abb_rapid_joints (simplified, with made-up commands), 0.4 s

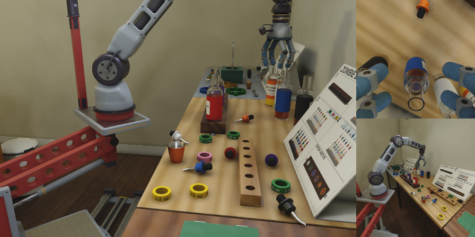R joints 40 34 71 0 75 -119, 805 -413 231, 1 0 -100, 18 98 0, 60, tips 19 -38 147, 18 38 147, -18 38 147, -18 -38 147. Torso joints 328. Base. Camera -188 -1155 400, 55 77 -31, 81 -58 -1
MoveAbsJ [39.8,34.0,70.5,0.1,75.0,-119.3], v10, fine, tool0;
g_MoveTo 59.9;
Set_thumb [18.9,-37.8,146.5];
Set_index [18.4,38.1,146.7];
Set_middle [-18.4,37.8,146.5];
Set_ring [-18.4,-37.6,146.6];
Set_torso [328.1];
Set_base [0.0,0.0,0.0];

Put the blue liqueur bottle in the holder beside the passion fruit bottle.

MoveAbsJ [37.8,42.4,65.0,0.1,72.2,-116.8], v200, fine, tool0;
Set_thumb [18.6,-38.1,146.7];
Set_index [18.4,37.4,146.9];
Set_middle [-18.4,38.1,146.3];
Set_ring [-18.4,-37.2,146.7];
Set_base [0.0,0.1,0.0];
